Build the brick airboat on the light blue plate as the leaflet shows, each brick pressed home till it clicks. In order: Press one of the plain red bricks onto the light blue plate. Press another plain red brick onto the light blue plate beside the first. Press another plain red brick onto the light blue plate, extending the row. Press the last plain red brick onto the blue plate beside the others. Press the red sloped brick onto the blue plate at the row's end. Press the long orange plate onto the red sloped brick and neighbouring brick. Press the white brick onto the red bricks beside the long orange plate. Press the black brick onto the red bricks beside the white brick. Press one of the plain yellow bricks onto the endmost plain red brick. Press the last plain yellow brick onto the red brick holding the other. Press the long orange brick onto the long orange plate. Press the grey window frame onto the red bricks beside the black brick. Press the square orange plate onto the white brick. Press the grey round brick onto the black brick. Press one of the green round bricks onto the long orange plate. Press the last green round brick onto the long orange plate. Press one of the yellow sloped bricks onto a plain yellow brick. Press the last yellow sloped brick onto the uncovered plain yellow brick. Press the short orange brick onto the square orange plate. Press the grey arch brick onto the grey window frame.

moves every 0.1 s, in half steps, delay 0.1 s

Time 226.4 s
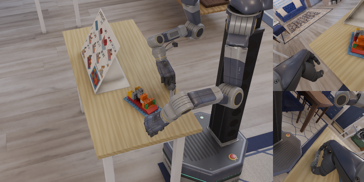C541 R537768577500600500546500411038t515510625i516582625m506544570r490540562l479539555e578730645 L516748478513596526599486499011t515472624i515435625m507457574r490460566l478461560e595727498

R500428496502522501500t502523497i502477497m500500497r500500497l500500498
R498414492500540500500t501521497i501478497m500500497l500500498
R478426481500552500500t501519498i501480498m500500497r500501497l500501498
R457450470501556498500i501481498m500500497
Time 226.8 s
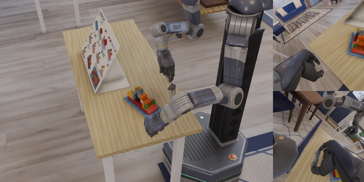C541 R534751576500600500521500402038t515510624i515583625m506544566r490540559l479540553e578730644 L516748478513596526599486499011t515472624i515435625m507457574r490460566l478461560e595727498

R442476459501558498500t501518498m500500497l500501499
R437494456502558501500m500501498r500501499l500501499
R437502456502560501500
R437504456500560500500
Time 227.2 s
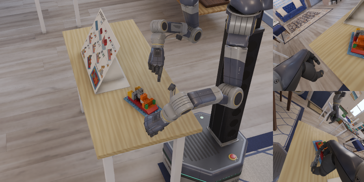C541 R521748567500600500477500403039t515510624i515583625m506545563r490541557l478541551e573732637 L516748478513596526599486499011t515472624i515435625m507457574r490460566l478461560e595727498

R435504455500558500500m500501499r499501499
R434504455500558500500
R430504453500556500500
R433506452500552500500
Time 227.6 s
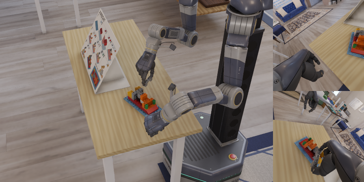C541 R505748558501600500438501421039t515510624i515583625m506545562r490542556l478542551e566733626 L516748478513596526599486499011t515472624i515435625m507457574r490460566l478461560e595727498

R448516462499538502500
R468526476499524502500
R488522489500512500500
R498508495
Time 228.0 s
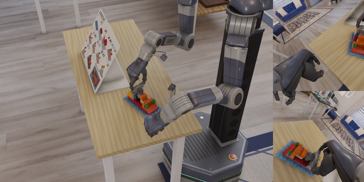C541 R497751553500600500423500436039t515510624i515583625m506546562r490542556l478542551e562733620 L516748478513596526599486499011t515472624i515435625m507457574r490460566l478461560e595727498

hold
hold
R502508496499500502500
R502510496499498502500
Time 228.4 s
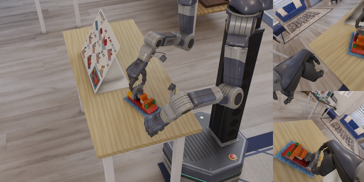C541 R496752553500600499423499436039t515510624i515583625m506546562r490542556l478542551e562733621 L516748478513596526599486499011t515472624i515435625m507457574r490460566l478461560e595727498

R502510496499498502500
R502508496
R503506499
R502504501
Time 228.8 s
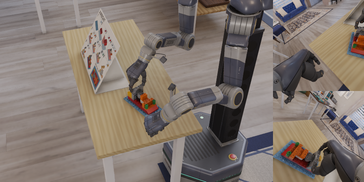C541 R496753552499600499424498435039t515510624i515583625m506546562r490542556l478542551e563733622 L516748478513596526599486499011t515472624i515435625m507457574r490460566l478461560e595727498

R501504498
R502506496
R504510497
R504514497
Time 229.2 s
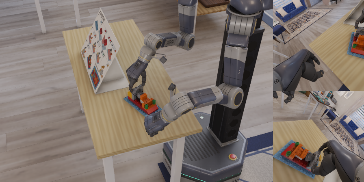C541 R496753553499600499424498435039t515510624i515583625m506546562r490542556l478542551e563733622 L516748478513596526599486499011t515472624i515435625m507457574r490460566l478461560e595727498

R504518497
R504516497
R503516499
hold
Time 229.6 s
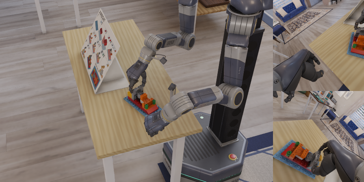C541 R496754552499600498424498435039t515510624i515583625m506546562r490542556l478542551e563733622 L516748478513596526599486499011t515472624i515435625m507457574r490460566l478461560e595727498

hold
R503512499t500510500i501490500
R503508499t500501500i500501500
R503506499t500499500i500502500
R504502497t500497500i500503500
Rt500496500i500503500
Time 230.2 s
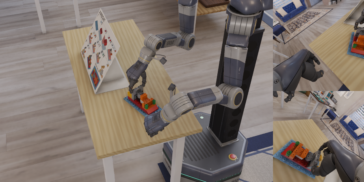C541 R496755553499600499424499435043t515508624i515585625m506546562r490542556l478542551e563733622 L516748478513596526599486499011t515472624i515435625m507457574r490460566l478461560e595727498

R505494498t500493500i500507500m500499503r500499502l500499502
R511476506t500486500i500514500m500498507r501497503l500499504
R521462516t500484499i500517498m500498507r500499506l500499503
R543466537m500499507r500500504l501498503
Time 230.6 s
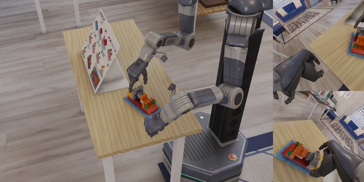C541 R498750554499600499424498435064t515493624i514601625m506543568r490540560l478540555e563733623 L516748478513596526599486499011t515472624i515435625m507457574r490460566l478461560e595727498

R569480558m500500505r500499503l501498503
R581492569r500500502l501499503
R584498571t500499500m500500502r500500502
R580500574m500500501r500500502l500500502e570460625
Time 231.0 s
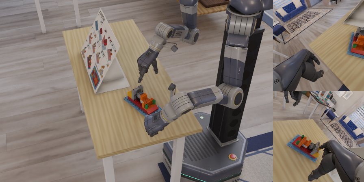C541 R514746569498600498424498436069t515488623i515602625m506543573r490540564l479539558e574731641 L516747478513596526599486499011t515472624i515435625m507457574r490460566l478461560e595727498

R575502575r500500502e575442630
R557504584e584422626
R536504593500498496500e591404616
R508504598500500488500e581406590
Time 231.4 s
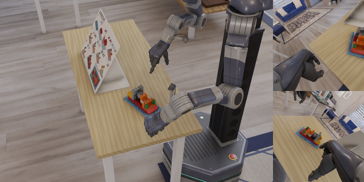C541 R525746589500600498424499435070t515488623i515602625m506543574r490540566l478538559e587719665 L516748478513596526599486499011t515472624i515435625m507457574r490460566l478461560e595727498

R485504594496500482500e558428557
R474504581493502471500e523472520
R472502567489502462500
R472502560487502454500
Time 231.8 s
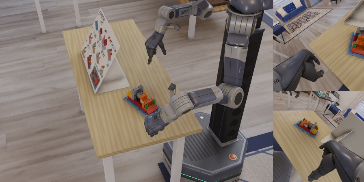C541 R521747608520598493424511436070t515488623i515602625m506543574r490540566l478539559e591713670 L516748478513596526599486499011t515472624i515435625m507457574r490460566l478461560e595726498

R471504562486502451500
R475506557487502454500e435524498
R480508548489502462500
R486508533493502476500
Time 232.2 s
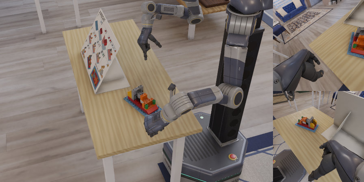C541 R516747621550585484430529434070t515488623i515602625m506543574r490540566l478539559e578719668 L516748478513596526599486499011t515472624i515435625m507457574r490460566l478461560e595726498

R497506514
hold
R504504497
hold
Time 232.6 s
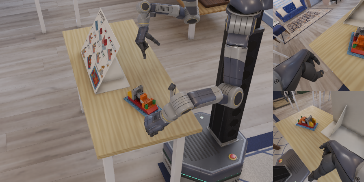C541 R515747623554582482431531434070t515488623i515602625m506543574r490540566l478539559e576719669 L516748478513596526599486499011t515472624i515435625m507457574r490460566l478461560e595726498

hold
hold
hold
hold
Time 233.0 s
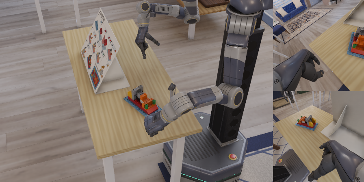C541 R515748623554582482431531434070t515488623i515602625m506543574r490540566l478539559e576719669 L516748478513596526599486499011t515472624i515435625m507457574r490460566l478461560e595726498

hold
hold
hold
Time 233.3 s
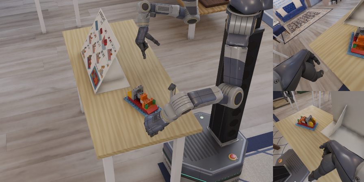C541 R515748623554582482431531435070t515488623i515602625m506543574r490540566l478539559e576719669 L516748478513596526599486499011t515472624i515435625m507457574r490460566l478461560e595726498

hold
hold
hold
hold
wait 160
done
